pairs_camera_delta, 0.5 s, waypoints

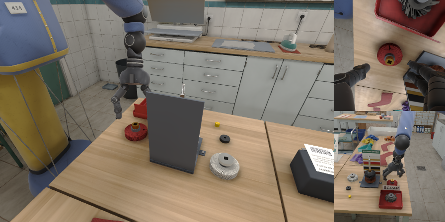R -123 15 656, -4 98 19, 100 5 -5, 100, tips 0 -62 177, 15 60 178, -15 60 178. Camera 460, 1 -84 -54

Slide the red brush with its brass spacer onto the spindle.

position x=-3 y=+26 z=+16 rotation rx=+0.1 ry=+0.0 rz=+0.2 grip=+1 thumb thumb_x=+0 thumb_y=+0 thumb_z=+0 index index_x=+0 index_y=+0 index_z=+0 middle middle_x=+0 middle_y=+0 middle_z=+0
